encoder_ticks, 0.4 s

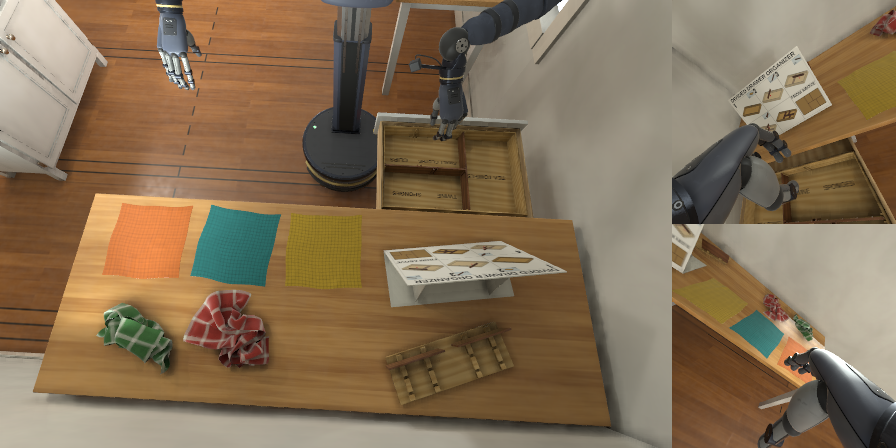R joints -3 142 -34 123 -24 4 155, 416 -447 497, 0 0 -100, 100 0 0, 96, tips 15 -12 123, 21 106 124, 4 106 125, -13 107 122, -28 104 102. L joints 97 62 -108 123 48 -73 88, 513 262 424, 2 -1 -100, -96 -28 -1, 34, tips 15 -22 124, 24 -71 125, 6 -71 125, -10 -40 66, -21 -39 60. Torso joints 881. Base. Camera 1077 -8 1202, -30 -1 -95, -6 100 1
2015,3662,1657,3452,1771,2095,3809,96,15,-12,123,21,106,124,4,106,125,-13,107,122,-28,104,102,3155,2749,816,3451,2591,1223,3052,34,15,-22,124,24,-71,125,6,-71,125,-10,-40,66,-21,-39,60,881,0,0,2048

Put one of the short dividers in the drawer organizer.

2016,3662,1657,3452,1772,2095,3809,96,15,-12,123,21,106,124,4,106,125,-13,107,122,-28,104,102,3213,2699,848,3423,2682,1150,3052,35,15,-22,124,24,-71,125,6,-72,125,-10,-40,66,-21,-39,59,881,0,0,2048
